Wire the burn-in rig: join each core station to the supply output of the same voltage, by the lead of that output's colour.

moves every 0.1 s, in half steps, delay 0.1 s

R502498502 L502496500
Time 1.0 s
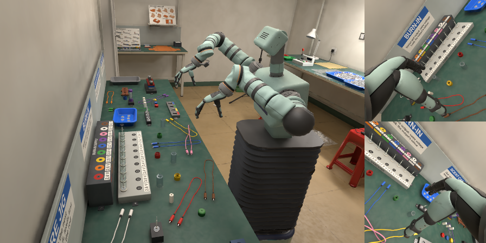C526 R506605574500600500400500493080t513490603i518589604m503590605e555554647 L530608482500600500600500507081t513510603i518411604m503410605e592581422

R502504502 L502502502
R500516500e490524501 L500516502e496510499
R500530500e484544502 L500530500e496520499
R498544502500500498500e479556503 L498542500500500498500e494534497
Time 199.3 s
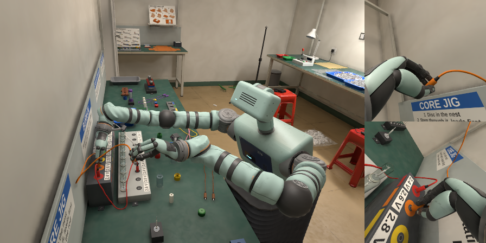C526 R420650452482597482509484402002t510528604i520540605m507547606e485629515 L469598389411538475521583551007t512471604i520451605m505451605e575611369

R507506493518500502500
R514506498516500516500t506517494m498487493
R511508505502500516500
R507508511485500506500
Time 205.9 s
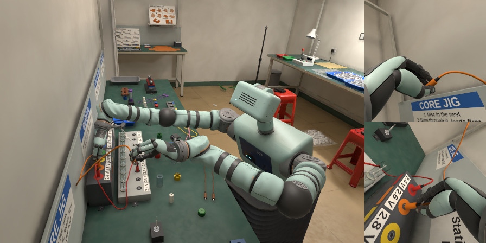C526 R419646452475595483510485402000t513532605i521545606m505544605e485629517 L469599389411538475521583551007t512472604i519452605m505451605e575611369

hold
R506500503t502513496
R504506502t502510497i498493498
Rt502508498
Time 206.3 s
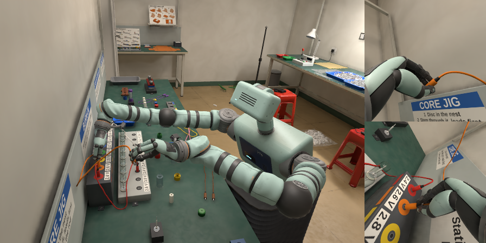C526 R419646452475595483510485402000t511533605i520544606m505541604e485629517 L469599389411538475521583551007t512472604i519452605m505451605e575611369

R504506502t502510497
Rt502511496i498492497
Rt503512496m499498499
hold
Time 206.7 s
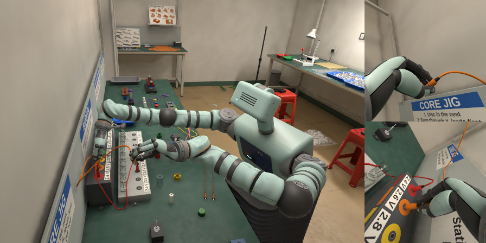C526 R419646452475595483510485402000t511533604i521544606m505541604e485629517 L469599389411538475521583551007t512472604i519452605m505451605e575611369

R504506502t502508498i498493498m500499500
R505510505
R505516507 Lt502484494i499506497m500505497
R501520506
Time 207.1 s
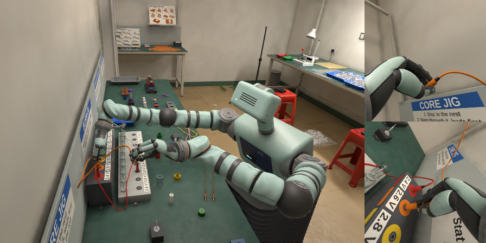C526 R420647452475595483510485402000t510533605i520544606m505542604e485630519 L470598389411538475521583551007t512472604i519452605m505451605e575611369

R496524503t504510497i498493498
R492526499t504512496i498493497m500498499
R492528499
R496524499
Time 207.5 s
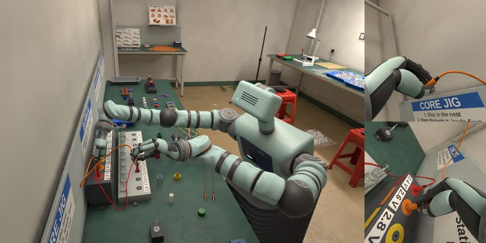C526 R420648452475595482510484402000t509534604i521543606m505541604e485630517 L470598389411538475521583551007t512471604i519451605m505450605e575611369

R499526504
R499528510
R496528514
R490530513
